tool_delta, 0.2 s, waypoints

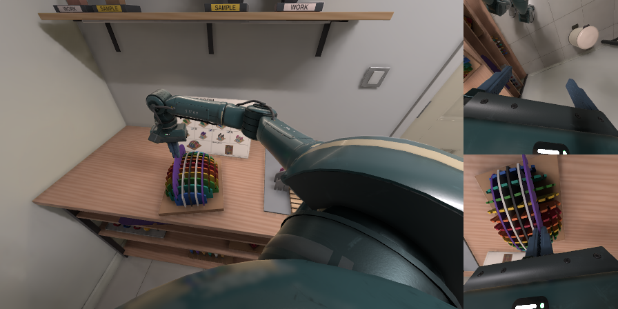R -215 400 471, 0 100 1, -100 0 -9, 3. L -404 128 -147, -1 100 0, -71 0 -71, 110. Base. Head -45 41. Camera 586, 0 65 76, 100 0 0

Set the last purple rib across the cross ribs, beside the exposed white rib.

R500500524500500500497 L500500500 B500500500
